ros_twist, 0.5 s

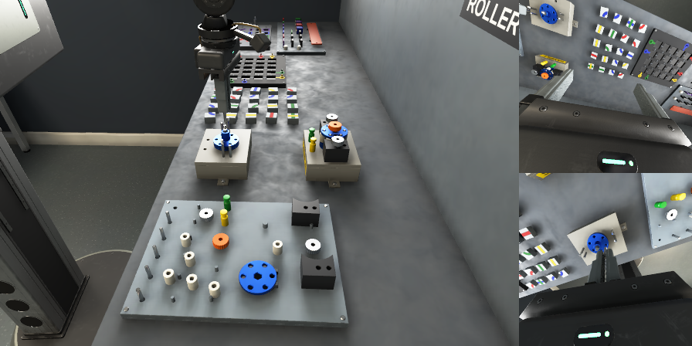R 518 -29 144, 0 0 -100, -25 -97 0, 5. L 590 229 332, 0 0 -100, 0 100 0, 110. Base. Camera 573 -645 449, 2 79 -62, 100 -3 -2

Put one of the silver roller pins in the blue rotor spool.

right_twist: {linear: {x: 0.020, y: 0.026, z: -0.103}, angular: {x: 0.01, y: 0.01, z: 0.26}}
right_gripper: {position: 0.000}
left_twist: {linear: {x: 0.000, y: 0.000, z: 0.000}, angular: {x: 0.00, y: 0.00, z: 0.00}}
left_gripper: {position: 0.110}
cmd_vel: {linear: {x: 0.000, y: 0.000}, angular: {z: 0.000}}
